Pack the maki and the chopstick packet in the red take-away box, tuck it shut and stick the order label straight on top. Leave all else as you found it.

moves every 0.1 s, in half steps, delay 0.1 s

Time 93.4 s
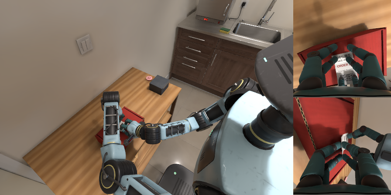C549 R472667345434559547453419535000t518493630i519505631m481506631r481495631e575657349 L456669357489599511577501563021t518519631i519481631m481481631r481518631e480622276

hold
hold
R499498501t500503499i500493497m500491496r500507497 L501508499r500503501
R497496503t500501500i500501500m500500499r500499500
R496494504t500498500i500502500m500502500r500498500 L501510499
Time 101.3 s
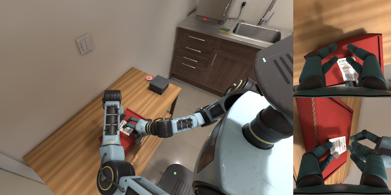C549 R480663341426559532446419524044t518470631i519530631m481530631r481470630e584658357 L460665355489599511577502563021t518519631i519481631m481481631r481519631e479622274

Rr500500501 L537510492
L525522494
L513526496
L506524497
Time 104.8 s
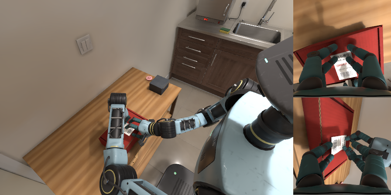C549 R486661340426559533446419524044t518470631i519530631m481530631r481470631e588659357 L465669354490599510577501564021t518519631i519481631m481480632r481520632e480625273

R590452551500538500500 L525488480493480493500m500501500r500499500
R588452562500546500500e523502494 L528496475492476492500m500501499r500496498
R575458564501546499500 L528500475490476490500
R561466555501540499500 L525502475490474490500
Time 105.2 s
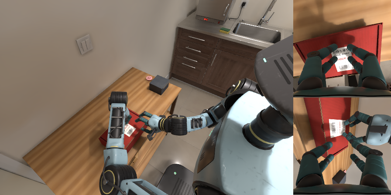C549 R500654348433559545452419535044t518470631i519530631m481530631r481470631e594659356 L468667351493600506570501572021t518519631i519481631m481481631r481521632e480626273

R541478538501530499500 L520512480492480492500
L513526487
R510494507 L507530493
L503522497
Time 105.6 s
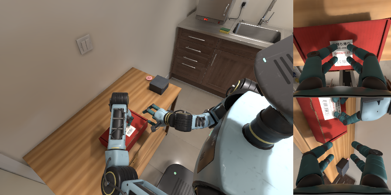C549 R506651354441559555457420541044t518470631i519530631m481530631r481470631e594660355 L471670348497600501562501579021t518519631i519481631m481481631r481519631e481628273

L503502497
L506490497e494492500
L517486489
L533488479
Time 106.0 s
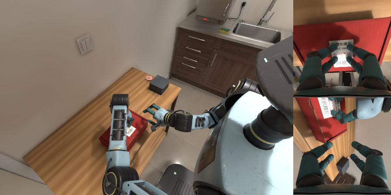C549 R506650355442560556457420541044t518470631i519530631m481530631r481470631e593660355 L471670348497600501562501579021t519519631i519481631m481481631r481519631e481628272

L535502476
L528516480
L516520490
L506516497
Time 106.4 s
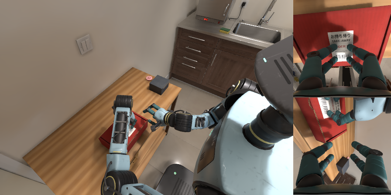C549 R506650354442559556457420541044t518470631i519530631m481530631r481470631e593660355 L476670345497600501562501579021t519519631i519481631m481481631r481519631e481631269

L500502497
L500490494
L493486484
L484486473
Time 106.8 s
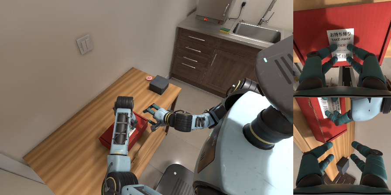C549 R506651355442559556457420541044t518470631i519530631m481530631r481470631e593660355 L476670344497600501562501579021t519519631i519481631m481481631r481519631e481631269

L483500472
L489516477
L496522487
hold
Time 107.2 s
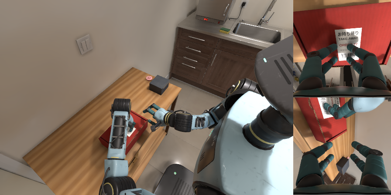C549 R506650354442559556457420541044t518470631i519530631m481530631r481470631e593660355 L474671341497600501562501579021t519519631i519481631m481481631r481519631e480631265

L499502499
L497488500
L483484508r500500501
L469486520499500501500
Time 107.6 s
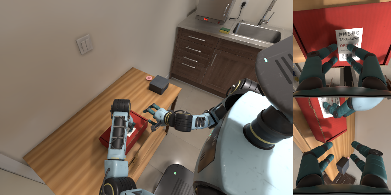C549 R506650355442559556457420541044t518470631i519530631m481530631r481470631e593660355 L473670341497600501562501579022t518519631i519481631m481481631r481520631e480631266

L467500521
L479514516
L490518507
L497514500
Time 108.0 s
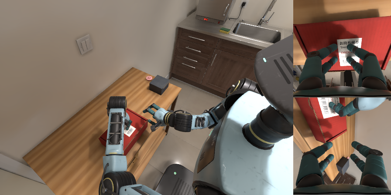C549 R506650354442559556457420541044t518470631i519530631m481530631r481470631e593660355 L469670344497600500562501579021t518519631i519481631m481481631r481519631e480629269

L499512499
Lr500501500
hold
Lt500502501
R500500500 Lr500502501
hold
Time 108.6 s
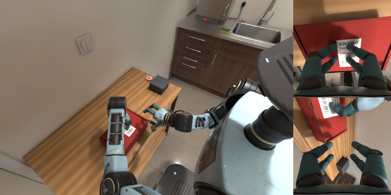C549 R506650354442559556457420541044t518470631i519530631m481530631r481470631e593660355 L469671344497600501562501579021t518518630i519481631m481481631r481518630e480629269

L497504497t500512501i500490500m500491500r500512501
L494484492t500517501i500485500m500489500r500517501
L493462482497498500500t500518501i500484499m500490500r500518501e484484490
L490440456t500512500i500494500
L486428429t500500499i500500499r500501500e460474441
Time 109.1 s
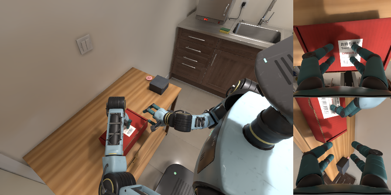C549 R506651355442560556457420541044t518470631i519530631m481530631r481470631e593660355 L467668343497600501561501579051t518535631i519467631m481471631r481533631e478628267

L482430402t500495500i500503500r500496500e449460415
L478436390e444444395
L476442385e446430387
L478448390e456424388
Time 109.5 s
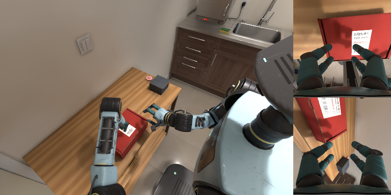C549 R506650354442559556457420541044t518470631i519530631m481530631r481470631e594660355 L464657328496600501561502579046t518531631i519469631m481470631r481532631e470621252

L485454405e470434405
L490464428e483450432
L496478456e493474462
hold
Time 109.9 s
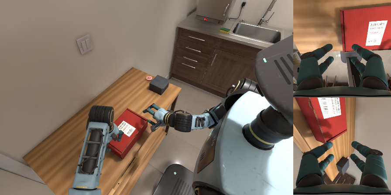C549 R506650354442559556457420541044t518470631i519530631m481530631r481470631e594660355 L461650314496600501561502579045t518531631i519470631m481470631r481531631e466612239

hold
hold
hold
hold
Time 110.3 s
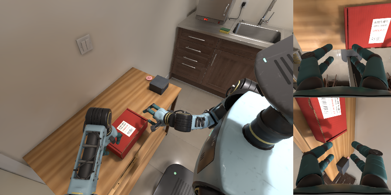C549 R506650354442559556457420541044t518470631i519530631m481530631r481470631e594660355 L461649312497600500561502579045t518531631i519470631m481470631r481531631e466611238

hold
hold
hold
L504498501
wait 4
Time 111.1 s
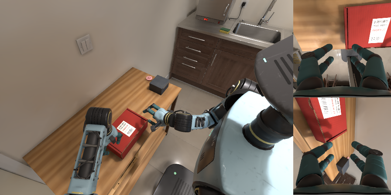C549 R506650354442559556457420541044t518470631i519530631m481530631r481470631e594660355 L461649313497600500561502579045t518531631i519470631m481470631r481531631e466611238

hold
hold
hold
hold
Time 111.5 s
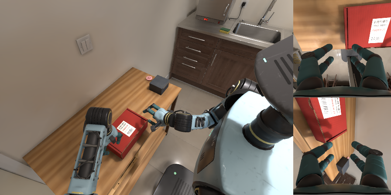C549 R506650354442559556457420541044t518470631i519530631m481530631r481470631e594660355 L461649313497600500561502579045t518531631i519470631m481470631r481531631e466611238

hold
hold
hold
hold
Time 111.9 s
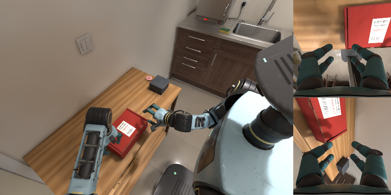C549 R506650354442559556457420541044t518470631i519530631m481530631r481470631e594660355 L461649313497600500561502579045t518531631i519470631m481470631r481531631e466611238

done
